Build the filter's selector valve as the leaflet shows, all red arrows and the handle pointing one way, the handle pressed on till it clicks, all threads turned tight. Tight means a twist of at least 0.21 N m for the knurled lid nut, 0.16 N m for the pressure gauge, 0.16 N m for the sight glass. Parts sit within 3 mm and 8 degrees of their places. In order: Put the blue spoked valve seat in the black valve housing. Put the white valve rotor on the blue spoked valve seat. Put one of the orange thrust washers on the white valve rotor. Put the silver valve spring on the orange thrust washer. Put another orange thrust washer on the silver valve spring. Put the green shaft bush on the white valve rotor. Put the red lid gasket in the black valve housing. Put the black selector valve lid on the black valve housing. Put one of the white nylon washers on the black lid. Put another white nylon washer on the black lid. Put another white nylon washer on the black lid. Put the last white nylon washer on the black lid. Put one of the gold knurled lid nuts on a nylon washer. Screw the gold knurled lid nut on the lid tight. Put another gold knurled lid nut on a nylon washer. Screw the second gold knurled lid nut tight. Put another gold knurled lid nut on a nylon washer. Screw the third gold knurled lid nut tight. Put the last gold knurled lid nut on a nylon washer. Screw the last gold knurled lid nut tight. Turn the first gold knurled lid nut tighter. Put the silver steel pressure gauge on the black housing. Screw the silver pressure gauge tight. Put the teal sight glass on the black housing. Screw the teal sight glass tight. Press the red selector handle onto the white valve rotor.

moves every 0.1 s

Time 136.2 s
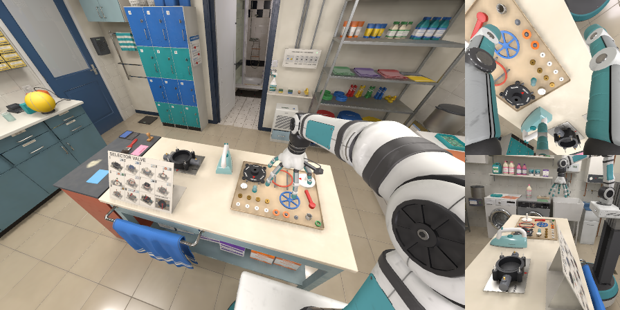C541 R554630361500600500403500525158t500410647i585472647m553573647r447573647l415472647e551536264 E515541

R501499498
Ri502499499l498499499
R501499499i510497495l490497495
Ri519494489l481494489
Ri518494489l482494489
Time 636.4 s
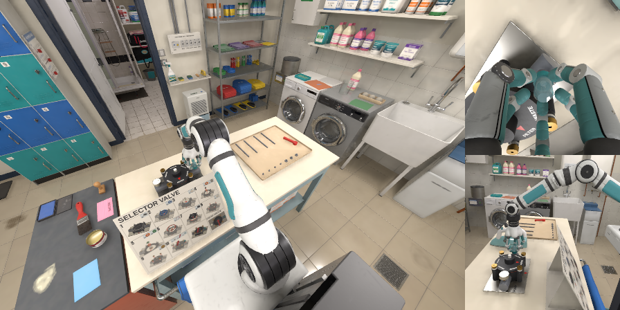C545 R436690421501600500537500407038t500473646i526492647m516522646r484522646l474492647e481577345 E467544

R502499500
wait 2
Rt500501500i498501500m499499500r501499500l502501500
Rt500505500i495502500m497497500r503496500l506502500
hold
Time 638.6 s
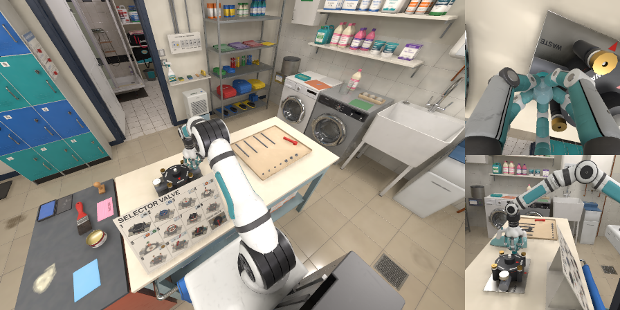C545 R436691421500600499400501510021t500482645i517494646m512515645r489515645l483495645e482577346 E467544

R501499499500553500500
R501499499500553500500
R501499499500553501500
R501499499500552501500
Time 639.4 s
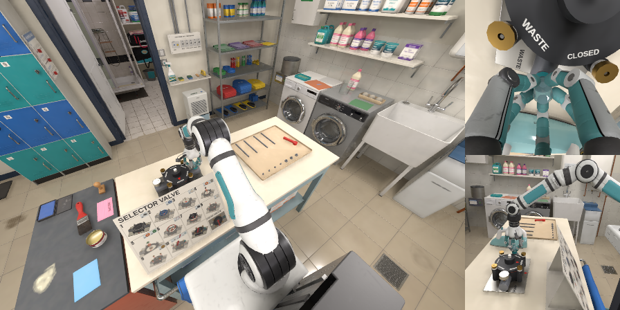C545 R436691421499600500510500600021t500482645i518494646m512515645r489516645l483495645e482576345 E467544

R501498499500552500500
R501498500500552500500
R501498500500553500500
R501498500501553500500i481508488m487485489r510483489l521504487
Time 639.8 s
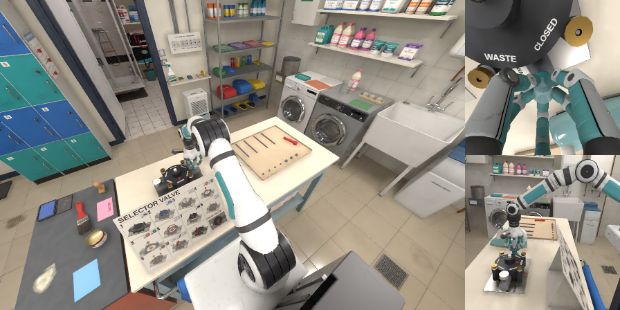C545 R436691421499600500577500564021t500482645i517494646m512515645r489516645l483495645e482576345 E467544

R501498500501553500500
R501498500500553500500
R501498500500553501500
R501498500501552500500
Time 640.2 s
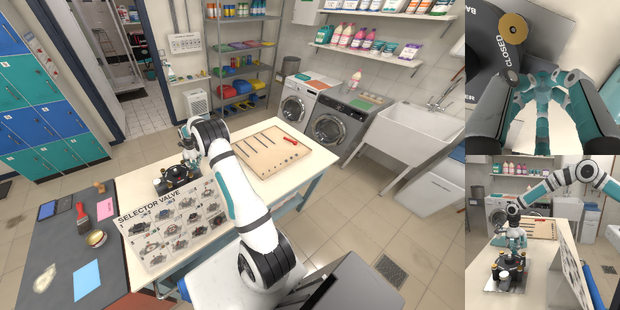C545 R436691421500600501600500491021t500482645i518494646m511515645r489515645l483494645e482576345 E467544

R501498500500552500500
R501498500500553500500
R501498500500550500500
R501498500501531500500
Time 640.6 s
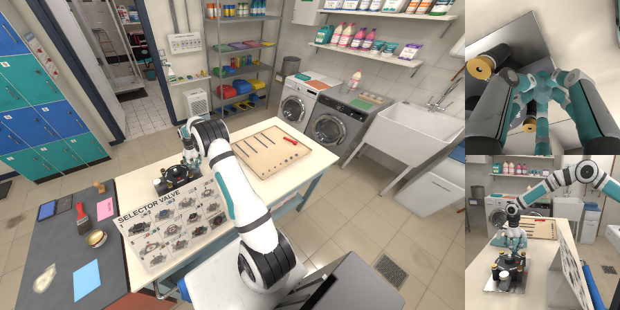C545 R436691421501600500568500427021t500482645i518494646m511515645r489515645l483494645e481577345 E467544

R501498500501511500500
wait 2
Rt500509495i486506492m491489492r508488492l516504491
Rt500503499i495502498m497496498r503496498l506501498
R501498500500499500500t500499500i501500500m501500500r500501500l499500500
hold
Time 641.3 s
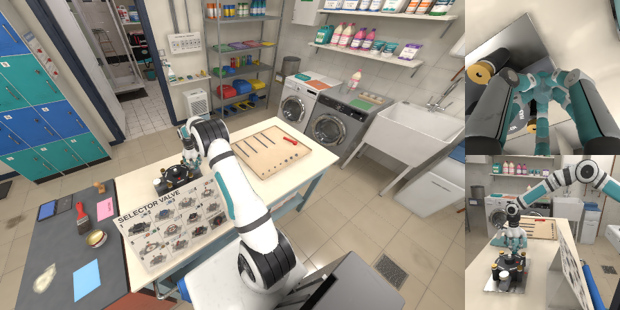C545 R436691421501600501566500425023t500481646i519494646m512517646r488516646l482494646e481577345 E467544

R502499499500499500500t500499499m500500499r500500499
R502499499500498500500i500499499m500500499r500500499l500499499
R501499499500495500500t500497500i502499500m501502500r498502500l498499500
R501499499500490500500t500494501i506498500m504505500r497505500l494498500
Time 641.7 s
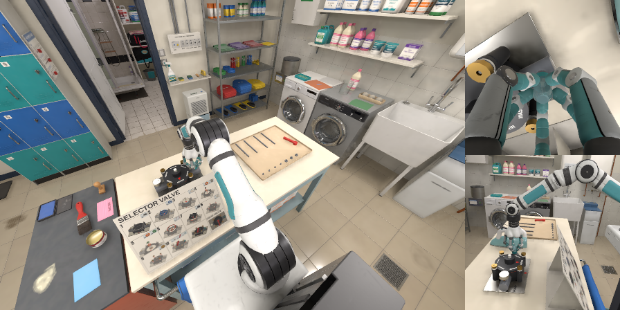C545 R436691421501600501569500428027t500480645i520494646m513518646r487518646l480493646e481576345 E467544

R501499499500474500500t500494501r496505500l493498500
R501499499500458500500t500495501m503503501r498503501l495498501
R501499499500450500500
R502499499500448500500
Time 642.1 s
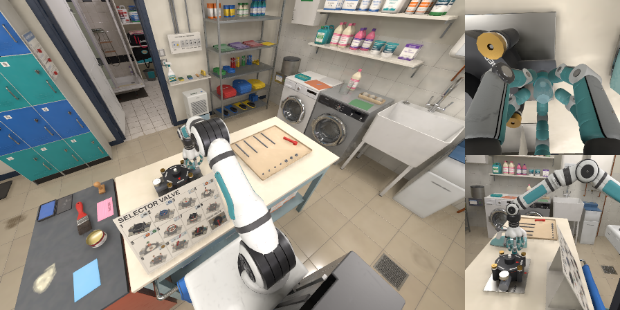C545 R436691421500600501596500473038t500473646i525492646m516522646r484522646l474491646e481576345 E467544

R502499500500447500500
R501499500499447500500
R501499499499447500500
R501499499500447500500
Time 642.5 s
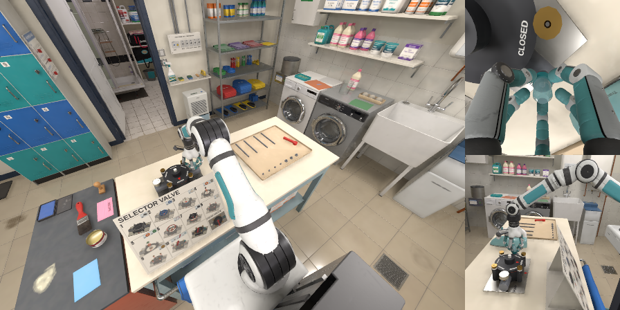C545 R436691421500600501587500549038t500473646i525492646m516522647r484522647l474491647e482576345 E467544

R502499499500448501500
R501499499500448500500i501500501
R501499500500447500500
R501499500500447500500
